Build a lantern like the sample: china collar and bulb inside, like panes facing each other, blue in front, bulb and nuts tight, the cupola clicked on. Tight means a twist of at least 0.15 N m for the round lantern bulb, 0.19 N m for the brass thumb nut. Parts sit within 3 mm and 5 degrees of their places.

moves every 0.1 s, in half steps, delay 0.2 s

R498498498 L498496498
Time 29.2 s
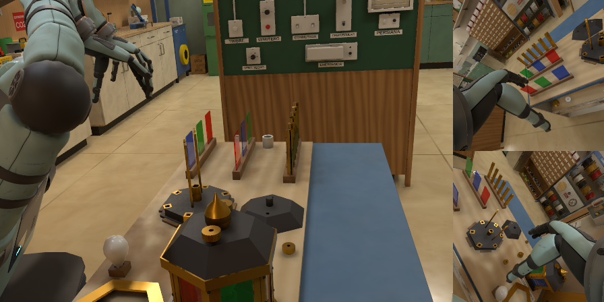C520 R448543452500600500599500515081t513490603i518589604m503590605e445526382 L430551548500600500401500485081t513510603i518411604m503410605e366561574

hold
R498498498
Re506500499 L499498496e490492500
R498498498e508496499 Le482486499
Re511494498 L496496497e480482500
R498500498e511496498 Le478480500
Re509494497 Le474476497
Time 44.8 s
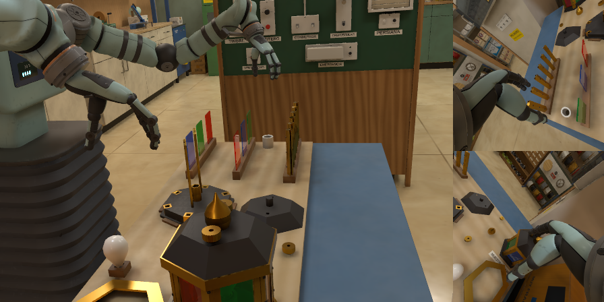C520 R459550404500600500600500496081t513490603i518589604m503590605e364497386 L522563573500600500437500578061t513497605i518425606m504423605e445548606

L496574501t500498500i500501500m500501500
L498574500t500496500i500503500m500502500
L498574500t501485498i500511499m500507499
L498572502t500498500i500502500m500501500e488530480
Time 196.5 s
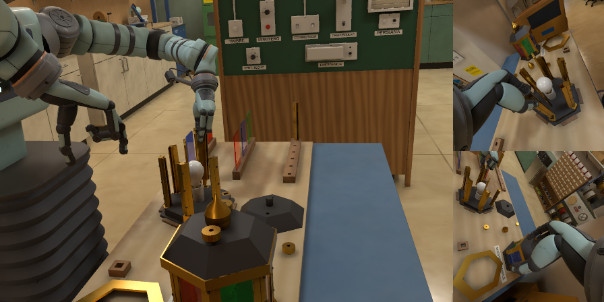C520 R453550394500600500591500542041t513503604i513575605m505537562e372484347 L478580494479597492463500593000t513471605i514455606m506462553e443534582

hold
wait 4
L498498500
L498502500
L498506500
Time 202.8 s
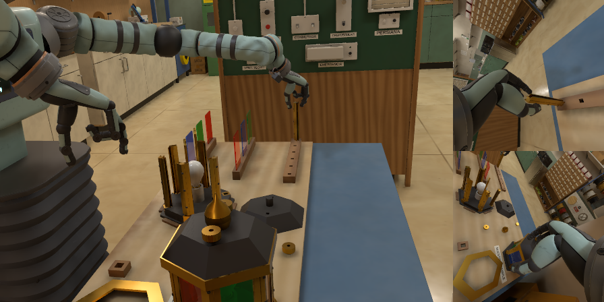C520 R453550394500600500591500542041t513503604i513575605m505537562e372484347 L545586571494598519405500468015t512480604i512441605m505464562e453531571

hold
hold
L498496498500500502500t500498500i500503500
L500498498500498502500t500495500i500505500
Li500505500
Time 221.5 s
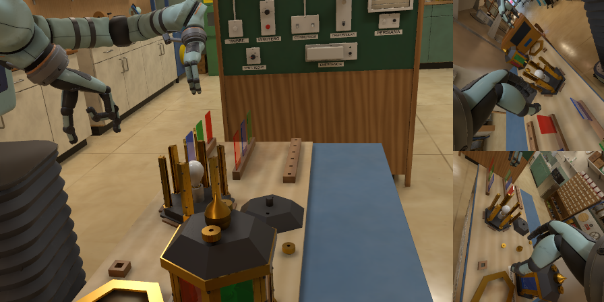C520 R444550420500600500581500558041t513503604i513575605m505537562e374477362 L476558526507600499494501600024t513479604i517443606m504442605e416524591

L524516522500464500500t500497499i500504499m500501499
L524518522500464500500t500501500i501500500m500501500
L524520522498466500500t500497500i500501500
L522520522498466500500t500494499i500503499m500502500
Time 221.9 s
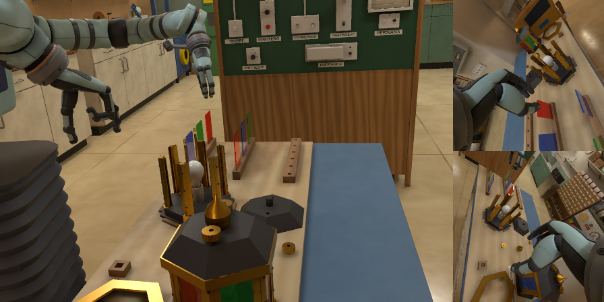C520 R444550420500600500581500558041t513503604i513575605m505537562e374477362 L482562530506600500468502595020t513477604i517445605m503443605e413525593

L522518522498464500500t501492498i500505499m500503499
L524518522498464500500t500503501i500498501m500500501
L524520522498464500500
L524520520498464500500m500499501
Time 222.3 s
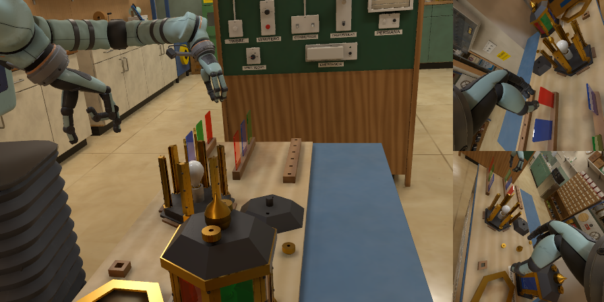C520 R444550420500600500581500558041t513503604i513575605m505537562e374477362 L487567535505600500444503583012t513472603i518448604m504445605e412526595

L524520520498464500500i500499500
L522522522498466500500
L522522522498466500500
L524524522498464500500
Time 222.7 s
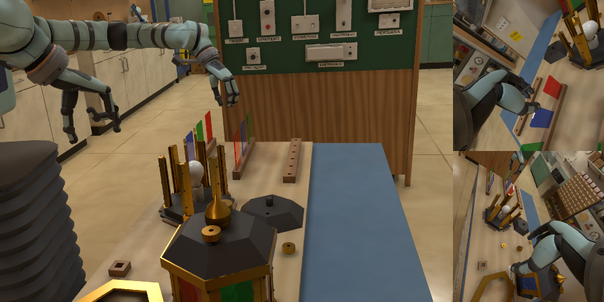C520 R444550420500600500581500558041t513503604i513575605m505537562e374477362 L493572540505600499423504564020t513477605i518444606m503444606e412527594

L524524520500464498500
L522528520500464498500
L522530520498466498500
L518536516498474498500e512514486
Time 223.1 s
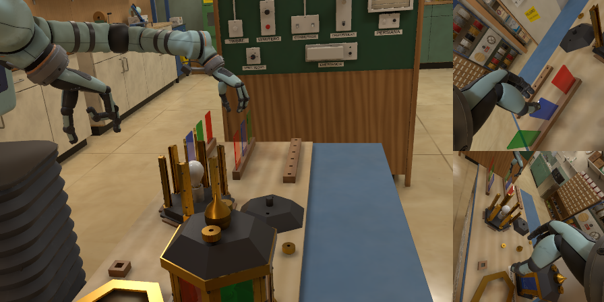C520 R444550420500600500581500558041t513503604i513575605m505537562e374477362 L499578545504600499409504541020t513477605i518445605m503444606e413529593

L510542512500482500500
L504540506500490500500
L500532502
L498518502
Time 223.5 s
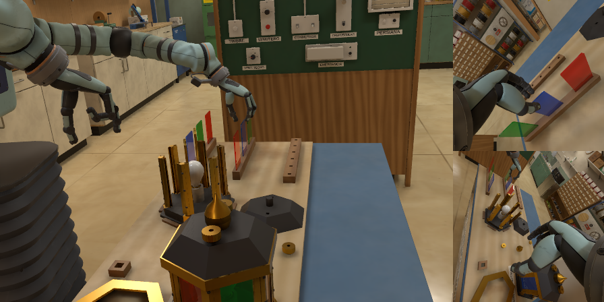C520 R444550420500600500581500558041t513503604i513575605m505537562e373478362 L503587548505600499403505522020t513477605i518445605m503444606e415532590

hold
hold
hold
hold
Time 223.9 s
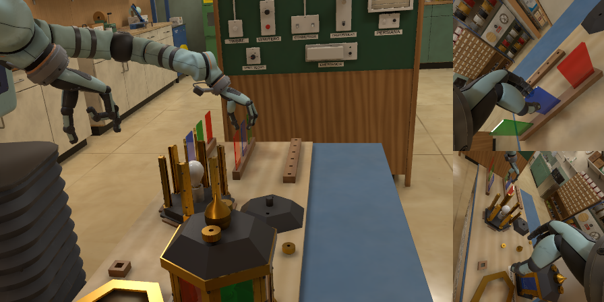C520 R444550420500600500581500558041t513503604i513575605m505537562e373478362 L504592548505600498402505521020t513477605i518445605m503444606e415535589

L498496498t500496500i500503500m500504500
L498496498502500500500t500494500i500506500m500506500
L498496498t500494500m500506500
Lt500494500i500506500m500506500
L498496500t500495500i500506500m500506500
Lt500494500i500506500m500506500
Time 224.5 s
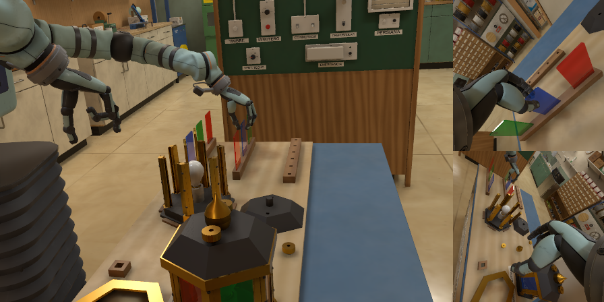C520 R444550420500600500581500558041t513503604i513575605m505537562e373478362 L504592548505600499402505521010t513472605i518449606m503450606e415535589

Lt500494499i500506499m500505499
Lt500496499i500503499m500502499
Lt501491496i500505497m500503497
Lt501486494i499508496m500504497
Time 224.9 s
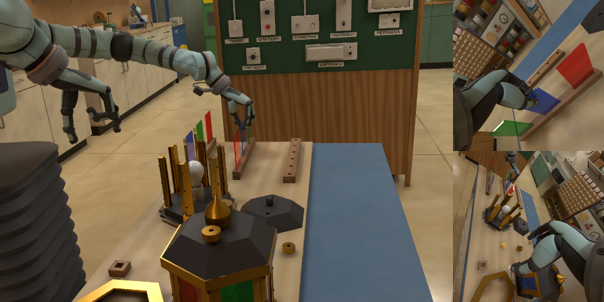C520 R444550420500600500581500558041t513503604i513575605m505537562e373478362 L504592548505600499402505521000t513468605i518455606m503455606e415535589

Lm500505497
Li499509497
hold
Lm501505498
hold
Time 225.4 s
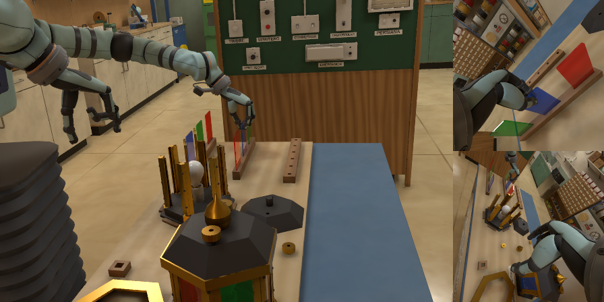C520 R444550420500600500581500558041t513503604i513575605m505537562e373478362 L504592548505600499402505521000t513466604i517455605m503455605e415535589

hold
hold
L496496500
hold
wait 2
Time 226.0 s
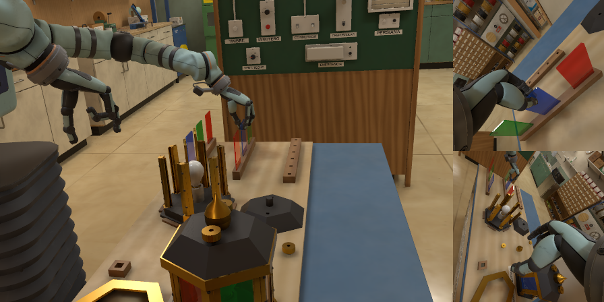C520 R444550420500600500581500558041t513503604i513575605m505537562e373478362 L504592548505600499402505521000t513467604i518456605m504456605e415535589

L498482500
L498466500
L496460500
L498458500
L498448500
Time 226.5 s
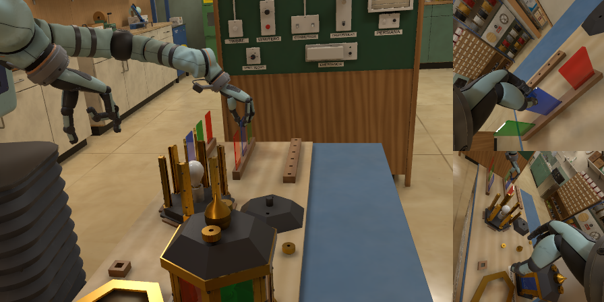C520 R444550420500600500581500558041t513503604i513575605m505537562e373478362 L504589548505600499402505521000t513467604i518456605m504456605e415533590

L498436500
L498430500
L496426498
L488420486
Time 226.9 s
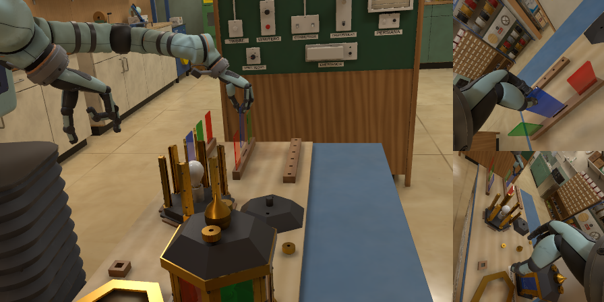C520 R444550420500600500581500558041t513503604i513575605m505537562e373478362 L504578548505600499402505521000t513467604i518456605m504456605e415528591

L478418470
L466428448
L454442432
L450456424
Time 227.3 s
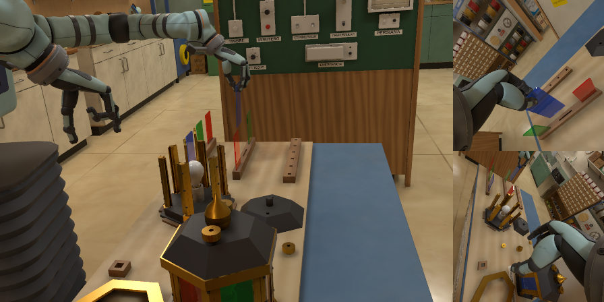C520 R444550420500600500581500558041t513503604i513575605m505537562e373478362 L501562545505600499402505521000t513467604i518456605m504456605e415520592

L448468420
L446474416498498500500
L444478416
L444484416e524478464
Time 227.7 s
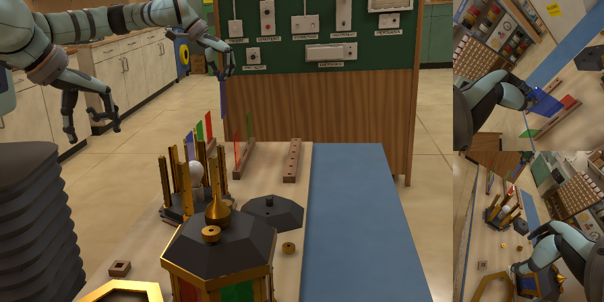C520 R444550420500600500581500558041t513503604i513575605m505537562e373478362 L491552529505600500402505521000t513467604i518456605m504456605e417514590

L444488416500500502500
L442492416
L442494416
L444496416500500500500
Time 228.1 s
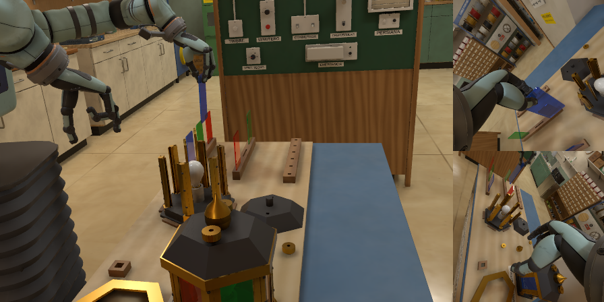C520 R444550420500600500581500558041t513503604i513575605m505537562e373477362 L479549510506600499402506519000t513467604i518456605m504456605e422510583

L444500418
L446504420
L452510428
L468520454
